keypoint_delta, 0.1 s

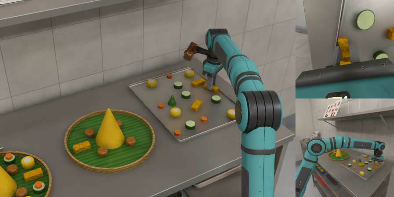R 292 994 1482, 0 100 0, -58 0 -82, 25. Base. Camera 1023, 1 58 81, 100 -2 0

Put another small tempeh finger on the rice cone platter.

R499486500497500496502500503 B500500500
